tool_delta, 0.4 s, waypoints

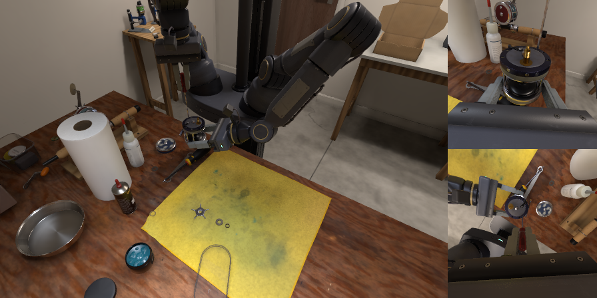R -114 347 630, 2 100 -1, -99 2 -10, 11. L -89 521 606, -91 34 25, 27 0 96, 69. Base. Camera 594, 0 69 73, 100 0 0

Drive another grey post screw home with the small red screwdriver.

R499502507500500537489 L501500500500500500490 B500500500
